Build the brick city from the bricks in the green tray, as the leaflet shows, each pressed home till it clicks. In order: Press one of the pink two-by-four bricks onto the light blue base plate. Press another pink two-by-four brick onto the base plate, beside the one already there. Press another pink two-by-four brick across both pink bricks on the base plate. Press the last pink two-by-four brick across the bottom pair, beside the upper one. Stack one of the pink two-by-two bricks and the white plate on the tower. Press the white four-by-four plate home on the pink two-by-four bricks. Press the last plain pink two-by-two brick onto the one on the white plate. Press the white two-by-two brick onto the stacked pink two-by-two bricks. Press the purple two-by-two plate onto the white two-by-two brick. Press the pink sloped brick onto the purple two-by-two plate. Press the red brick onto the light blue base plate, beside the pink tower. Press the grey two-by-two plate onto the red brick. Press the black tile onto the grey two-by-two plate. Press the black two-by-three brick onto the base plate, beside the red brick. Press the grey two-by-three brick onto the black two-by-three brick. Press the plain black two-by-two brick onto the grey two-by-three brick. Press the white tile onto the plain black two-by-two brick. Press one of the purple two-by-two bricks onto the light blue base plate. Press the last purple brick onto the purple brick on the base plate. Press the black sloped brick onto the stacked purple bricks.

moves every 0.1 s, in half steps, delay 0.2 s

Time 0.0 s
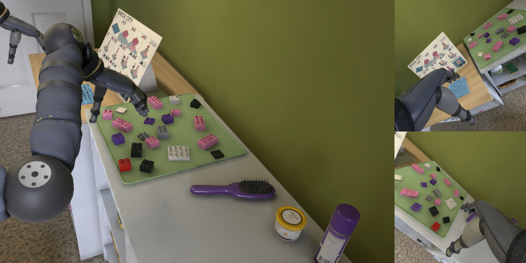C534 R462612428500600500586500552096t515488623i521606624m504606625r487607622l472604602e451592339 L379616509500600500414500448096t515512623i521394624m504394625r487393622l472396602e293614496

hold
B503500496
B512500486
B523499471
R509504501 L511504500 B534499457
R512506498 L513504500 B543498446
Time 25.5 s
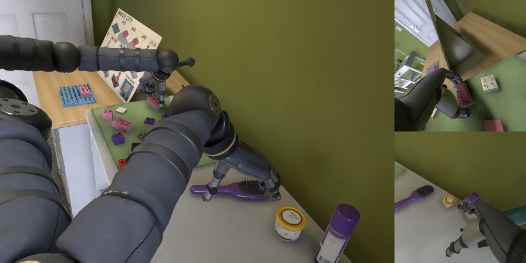C534 R529613365500600500596500526096t515488623i521606624m504606625r487607622l472604602e476569283 L477656527500600500554500416066t515494624i524414625m506413626r490460566l478461560e411607494

Li500505500m500505500
Lt500492500m500503499
Lt501475497i499511499m500510497r500500498l501499498
Lt503459491i498518497m500518495r500500497
Lt504456489i498521497m500520495l501500497
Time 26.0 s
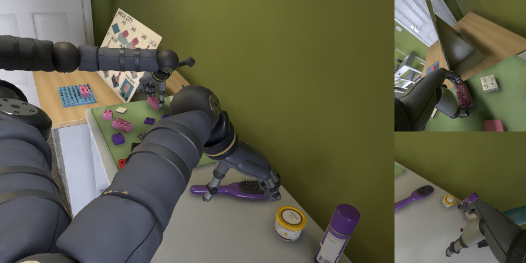C534 R529613365500600500596500526096t515488623i521606624m504606625r487607622l472604602e476569283 L477656527500600500554500416061t515492624i524417625m506417626r490460566l478461560e411607494

Lt504456488i498523496m500522494r500500497l501500497
Li498524496m499523494r500500497
Lr500500497l500500498
Lr500500497l500500498
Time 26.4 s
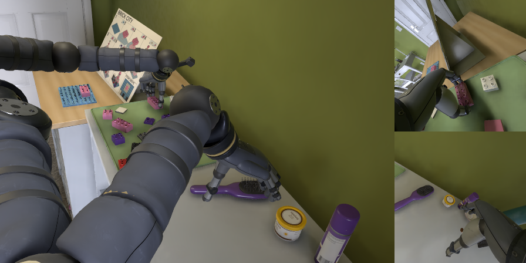C534 R529613365500600500596500526096t515488623i521606624m504606625r487607622l472604602e476569283 L477656527500600500554500416057t515490624i524418625m507417625r490460562l479461556e411607494

hold
L497490499r500499497l500499498
L493470498
L475454496
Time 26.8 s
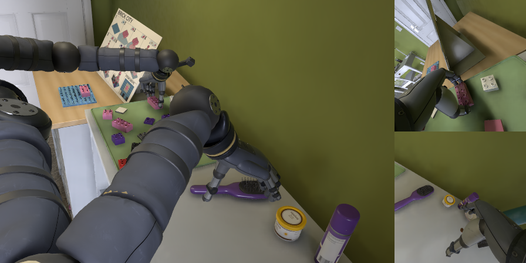C534 R529613365500600500596500526096t515488623i521606624m504606625r487607622l472604602e476569283 L477656527500600500554500416057t515490625i524418625m506418625r490460559l479460554e411607494

L450444491500502500500r499499498l500499498e446472552
L426446489500504500500e422442571
L407454491498504501500e409428572
L398466495498504501500t504456487r500498499e401440560
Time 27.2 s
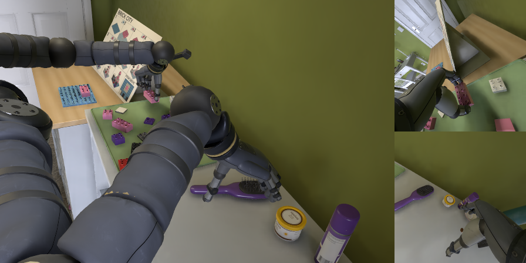C534 R530613365500600500596500526096t515488623i521606624m504606625r487607622l472604602e476569283 L472647525501600500554500416057t515490625i524418625m506418625r490459557l479459552e405604500

L396472500498504501500e398452548
L396478506498504501500e397456538
L395484517499504503500e398448529
L397494527499504503500e397442521
